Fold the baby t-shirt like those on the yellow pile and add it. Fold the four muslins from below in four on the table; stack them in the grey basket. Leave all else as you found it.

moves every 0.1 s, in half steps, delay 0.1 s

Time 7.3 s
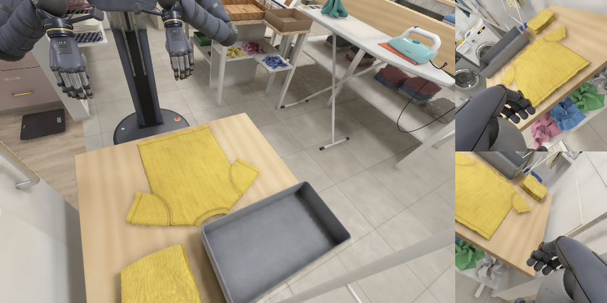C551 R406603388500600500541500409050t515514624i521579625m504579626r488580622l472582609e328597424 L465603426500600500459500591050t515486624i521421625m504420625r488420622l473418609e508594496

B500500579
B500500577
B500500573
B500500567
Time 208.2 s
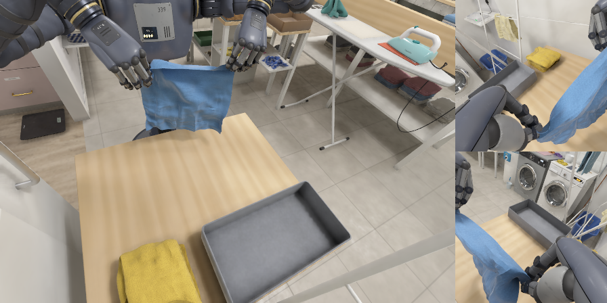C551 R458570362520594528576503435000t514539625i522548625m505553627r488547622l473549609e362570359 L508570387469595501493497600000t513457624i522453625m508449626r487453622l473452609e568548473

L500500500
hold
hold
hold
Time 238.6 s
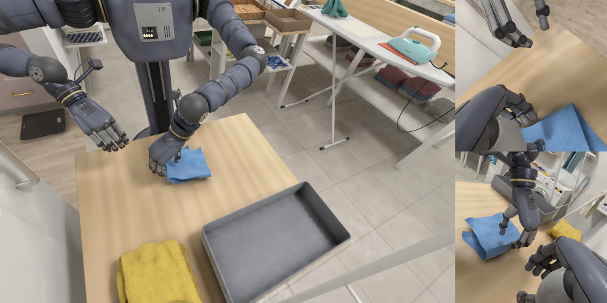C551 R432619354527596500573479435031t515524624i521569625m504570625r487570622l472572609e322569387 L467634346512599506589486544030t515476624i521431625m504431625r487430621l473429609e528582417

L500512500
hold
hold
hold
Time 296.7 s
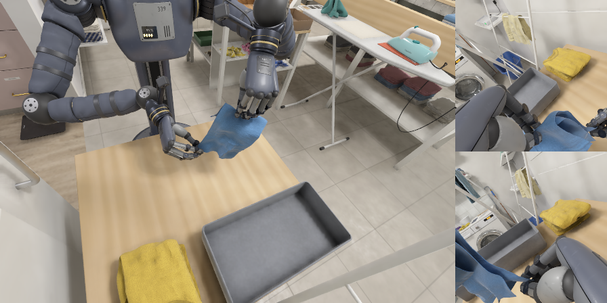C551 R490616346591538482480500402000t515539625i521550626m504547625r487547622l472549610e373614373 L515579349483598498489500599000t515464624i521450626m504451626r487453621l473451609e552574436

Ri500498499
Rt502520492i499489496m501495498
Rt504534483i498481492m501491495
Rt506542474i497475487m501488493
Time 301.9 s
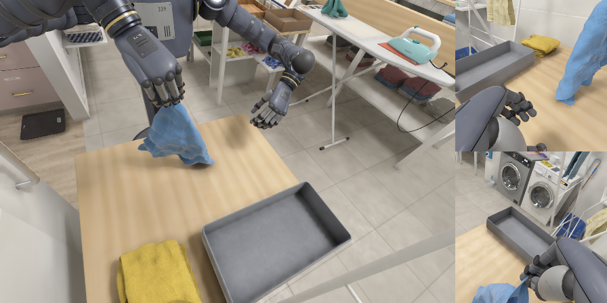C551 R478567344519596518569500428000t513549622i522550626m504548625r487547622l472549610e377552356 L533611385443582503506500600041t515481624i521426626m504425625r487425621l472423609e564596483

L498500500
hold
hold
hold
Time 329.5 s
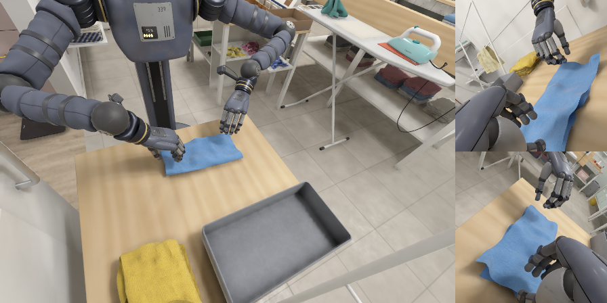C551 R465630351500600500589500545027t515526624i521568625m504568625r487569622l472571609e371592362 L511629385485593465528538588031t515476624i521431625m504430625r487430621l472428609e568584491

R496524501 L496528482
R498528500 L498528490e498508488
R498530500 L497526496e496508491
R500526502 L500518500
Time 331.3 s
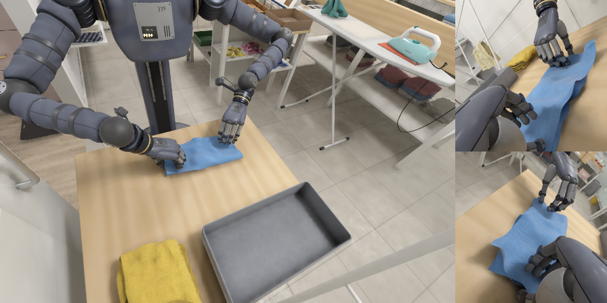C551 R465641352500600500589500545026t515526624i521567625m504567625r487569622l472571609e371597364 L510639382485593465528538588030t515475624i521431625m504430625r487430621l472428609e567589487

hold
Rm500501501
Rt500504500i500497500m500497500r500495500l500496500 Lt500502501
R502504502t500505500i500496500m500496500r500494500l500495500
R504504501t500505500i500496500m500495500r500494500l500495500
R504504501t500505500i500496500m500496500r500494500l500495500
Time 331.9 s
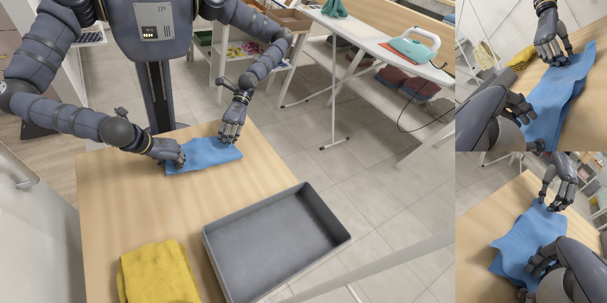C551 R465641352500600500589500545021t515528624i521565625m504565625r487565622l472567609e371597364 L510639382485593465528538588029t515474624i521431625m504430625r487430621l472428609e567589487

R505504503t500505500i500496500m500496500r500494500l500495500 Lt500503500
R507504503t500505500i500496500m500495500r500494499l500495500
R507504503t500506499i500496500m500495500r500494499l500495500
R507504503t500507499i500496500m500495500r500494500l500495500 Lt500503501
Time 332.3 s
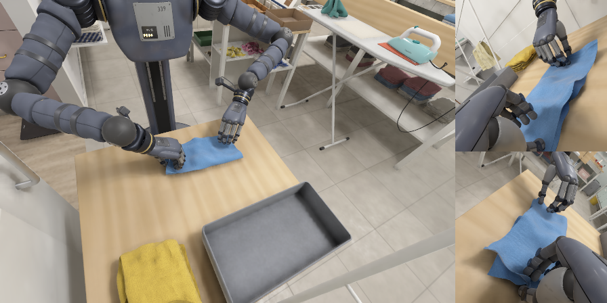C551 R466641352500600500589500545014t515532625i521561625m504561625r487558622l472562609e372597363 L510639382485593465528538588029t515475624i521431625m504430625r487430621l472428609e567589487

R507504503t500507499i500496500m500495500r500495500l500495500
Ri500496500m500495500r500495500l500495500 Lt500504501
Rt500506500i500496500m500495500r500495500l500495500
Rt500502500i500495500m500495500l501495500
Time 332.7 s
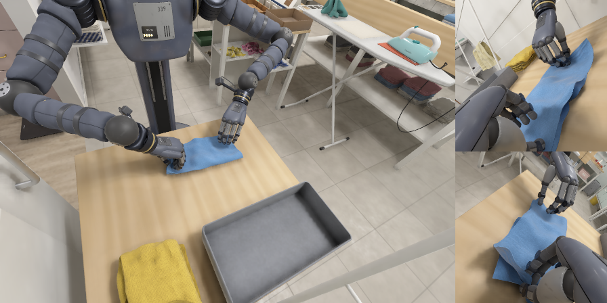C551 R467641353500600500589500545004t515536625i521555625m504554625r487551622l472555609e373597363 L510639382485593465528538588030t515475625i521431625m504430625r487430621l472428609e567589487

Ri500495500m500494500l501496500
Ri500494499m500494499
Rt500513496i500495498m500497498
Rt502530489i499487495m501494496
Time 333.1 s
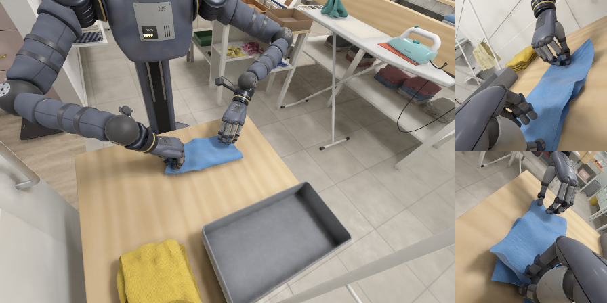C551 R468641353500600500589500545001t515534626i521551626m504550626r487547622l473550609e373597363 L510639382485593465528538588030t515475625i521431625m504430625r487430621l472428609e567589487

Rt505543479i498480490m501490494 Lt499505500
Rt506546474i497477487m501488493
Rt506544475i497477488
R502498500
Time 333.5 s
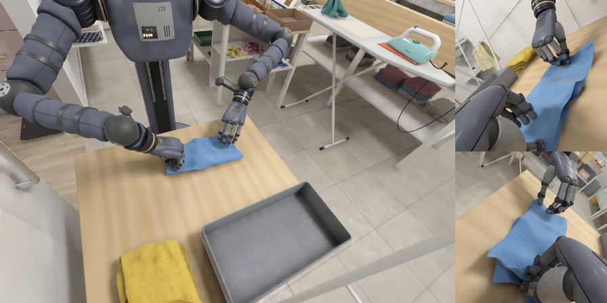C551 R467641353500600500589500545000t515539625i521550626m504550626r487547622l473549609e373597363 L510639382485593465528538588030t515475624i521431625m504430625r487430621l472428609e567589487

R504490501
R509476504498500502500
R513466505 Lt500504501
R518460509498500502500m503487493e516476487
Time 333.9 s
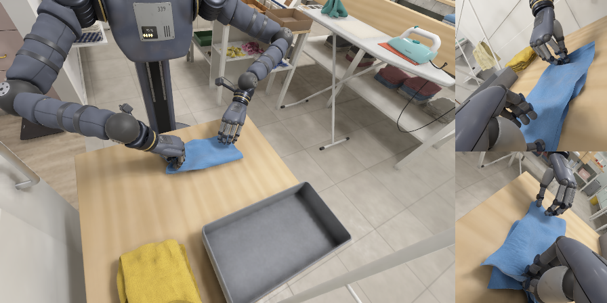C551 R468638354499600500589501545000t514544624i521550626m502551625r487547622l473549609e374596363 L510639382485593465528538588031t515476624i521431625m504430625r487430621l472428609e567589487

R520462510499500504500
R525464511499500504500
R529468512499500504500
R531470514
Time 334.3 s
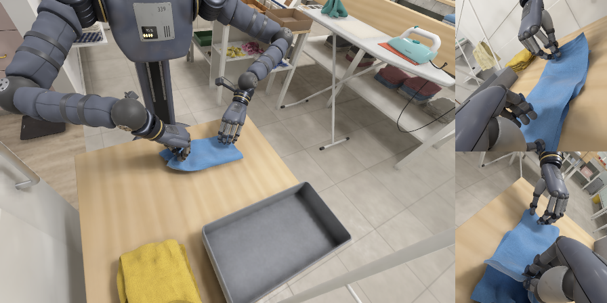C551 R472630356497600499589504545000t514545623i521551626m501550625r487547622l473549609e378592360 L510639382485593465528538588030t515476624i521431625m504430625r487430621l472428609e567589487

R532472516496500503500
R532476516497500505500
R534478517
R529484514498500502500
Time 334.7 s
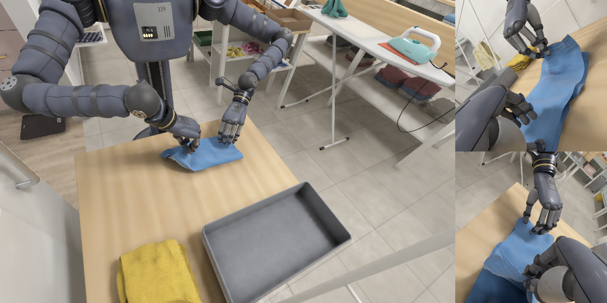C551 R479624359494600497589507545000t514545623i521551626m501550625r487547622l473549609e386589359 L510639382485593465528538588030t515476624i521431625m504430625r487430621l472428609e567589487

R523490512498500502500 Lt500505501
R511496506
hold
Ri497476488
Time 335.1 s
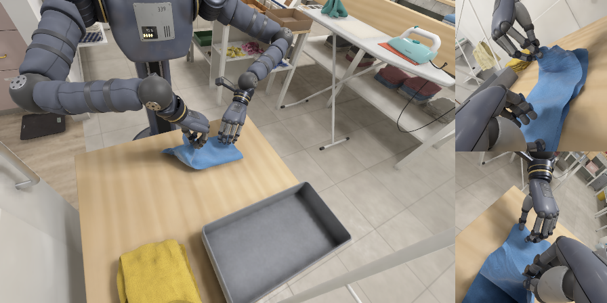C551 R484622361492600496589509545000t514545623i521551626m501550625r487547622l473549609e391588358 L510639382485593465528538588030t515476624i521431625m504430625r487430621l472428609e567589487

hold
R502500500
hold
R500500498
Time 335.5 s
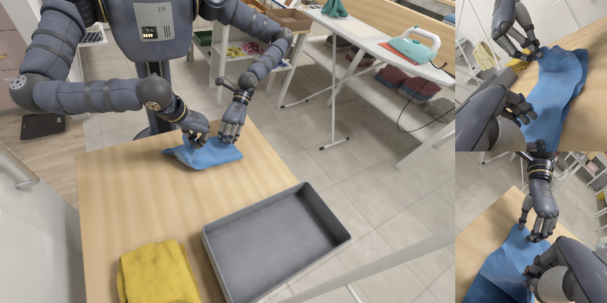C551 R484622361492600496589509545000t514545623i522551626m501550625r487547622l473549609e391588358 L510639382485593465528538588031t515476625i521431625m504430625r487430621l472428609e567589487

R491504496
R482508490
R471516486502500498500 Lt499505500
R464520483503500495500
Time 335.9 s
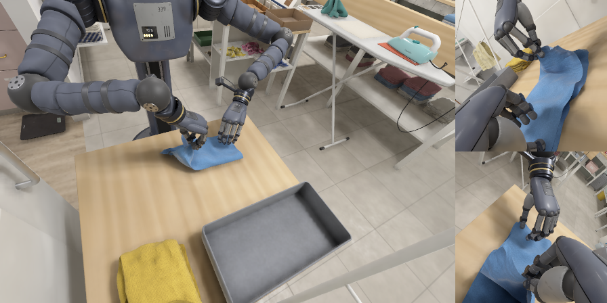C551 R482623360492600496589509545000t514545623i522551626m501550625r487547622l473549609e389588358 L510639382485593465528538588030t515476625i521431625m504430625r487430621l472428609e567589487

R459526482503500495500
R461528479503500495500
R465532481503500495500
R468534484
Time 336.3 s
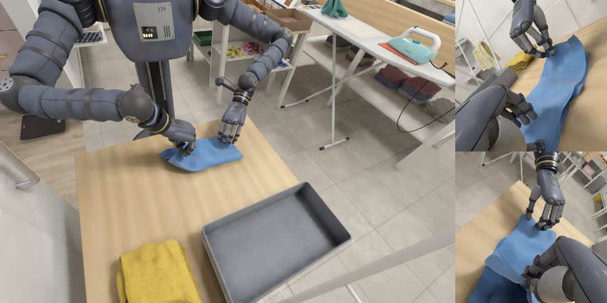C551 R474628356496600498589505545000t514545623i521551626m501550625r487547622l473549609e380591360 L510639382485593465528538588031t515476624i521431625m504430625r487430621l472428609e567589487

R471536486501500496500
R477538488
R484534491502500498500 Lt500504501
R491526496502500498500
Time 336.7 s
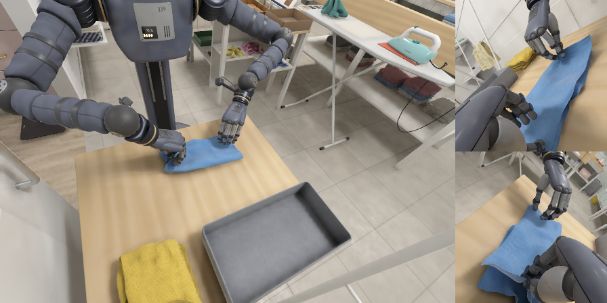C551 R468635353499600499589501545000t514545623i521551626m501550625r487547622l473549609e374595362 L510639382485593465528538588031t515476624i521431625m504430625r487430621l472428609e567589487

Re492500502
R500504500
hold
hold
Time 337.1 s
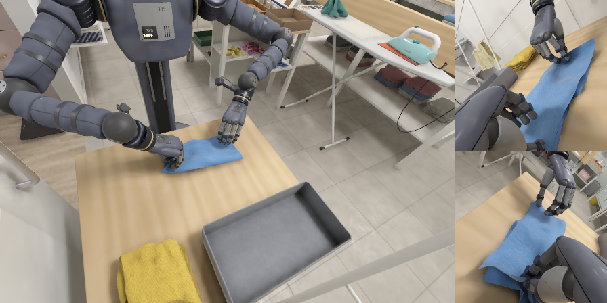C551 R467639353500600500589500545000t514545623i522551626m501550625r487547622l473549609e372596363 L510639382485593465528538588030t515476624i521431625m504430625r487430621l472428609e567589487

hold
Rt507537478i497477488
R502500500t505524487i498489495m503494496r500506501l498506501
Rt502498498i500506499m502509499r499513501l498513501
R502502502t501478502i500519500m501517500r500523500l499520501
R502502502t501472502i500519500m501519500r500516500l501519499
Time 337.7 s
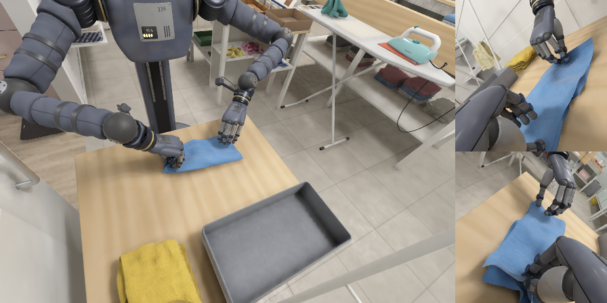C551 R467639353500600500589500545000t514546622i521553626m503554625r487553622l471555610e372596363 L510639382485593465528538588030t515476624i521431625m504430625r487430621l472428609e567589487

Rt501475501i499519499m502517500r501509499
R502500500t500491500i500507500m501507500r501505499l501506499
R504500501t500499500i500501500m500501500 Lt499505501
Rt500503500r500503500
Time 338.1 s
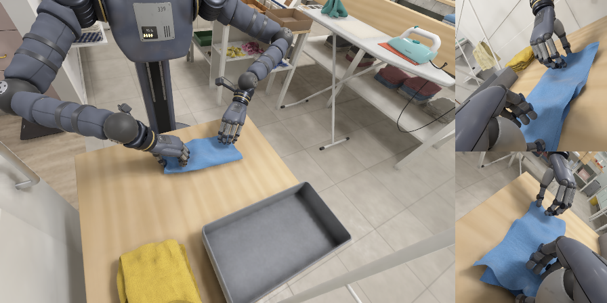C551 R467639353500600500589500545040t515519624i521574625m504574625r487570622l472574609e373596363 L510639382485593465528538588030t515476624i521431625m504430625r487430621l472428609e567589487

Rt500502500
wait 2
R502504502t500503500i500499500r500495500l500495500
R504506501t501509499i500496500m500498500
R505508503t500503500i500498500m500499500
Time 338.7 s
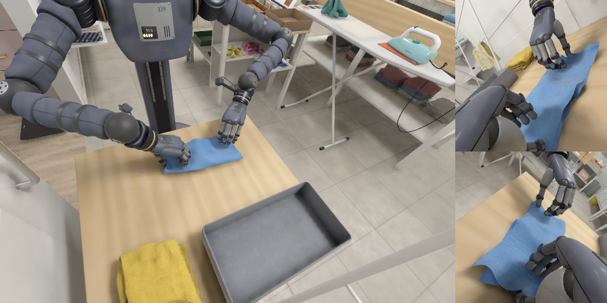C551 R468639353500600500589500545036t515522624i521572625m504573625r487572622l472574609e373596363 L510639382485593465528538588031t515476624i521431625m504430625r487430621l472428609e567589487

R507508503t500499500m500499500r500502500l500502500 Lt500505501
R509506504i500501500
R511504504r500503500
R509506504t500499500
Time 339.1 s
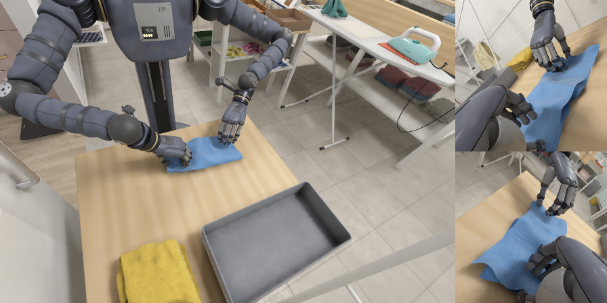C551 R469641354500600500589500545032t515524624i521570625m504571625r487570622l472572609e374597363 L510638382485593465528538588031t515476625i521431625m504430625r487430621l472428609e567589487

hold
R502504500
R500504500
R500504500
Ri500502500
Rt500504500i500497500m500497500r500496500l500496500
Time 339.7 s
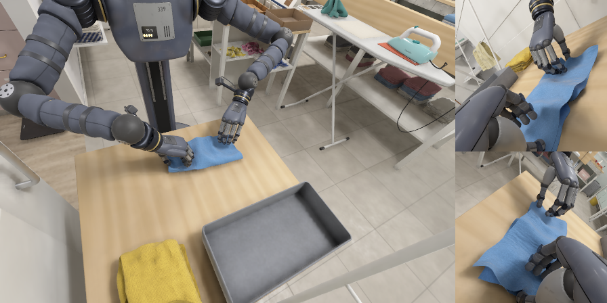C551 R471641355500600500589500545032t515523624i521569625m504571625r487571622l472573609e375597363 L510638382485593465528538588030t515476625i521431625m504430625r487430621l472428609e567589487

R502504502t500505500m500496500r500495500l500495500
R504504501i500496500m500496500r500495500l501495500
R504504501t500504500i500496500m500496500r500495500l501494500 Lt500505500
R507504503t500505500i500496500m500496500r500495500l500495500
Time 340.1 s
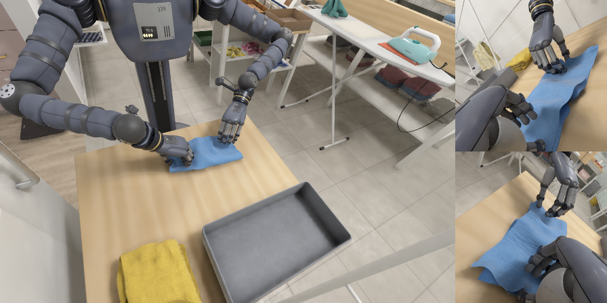C551 R471641355500600500589500545026t515525624i521566625m504567625r487566622l472567609e376598363 L510638382485593465528538588030t515476625i521431625m504430625r487430621l472428609e567589487

R507504503t500505500i500496500m500496500r500495500l500495500
R507504503t500506500i500496500m500496500r500495500l500495500
R505504503t500506500i500496501m500496501r500495500l500494500
R505506503t500506499i500496500m500496500r500495500l500494500
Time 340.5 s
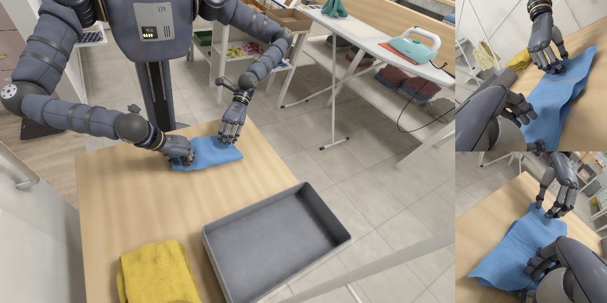C551 R473641356500600500589500545017t515530625i521561625m504562625r487560622l472560609e377598363 L510639382485593465528538588031t515476624i521431625m504430625r487430621l472428609e567589487

R507506503t500507499i500495500m500495500r500495500l500494500
R507506503t500506500i500495500m500495500r500495500l500494500
Ri500496500m500495500r500494500l500494500
Rt500506500i500495500m500495500r500494500l501495500
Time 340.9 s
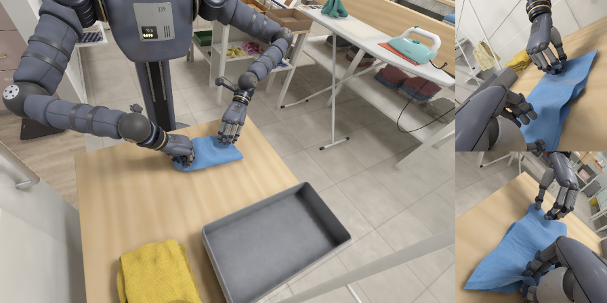C551 R474641356500600500589500545005t515535625i521555625m504556625r487553622l472553610e378598363 L510639382485593465528538588031t515476624i521431625m504430625r487430621l472428609e567589487

Rt500508499i500495500m500495500r500494500
Rt500504499i500494499m500494500
Ri500499499m500493499 Lt500504501
Rt501514496i500493498m501496498
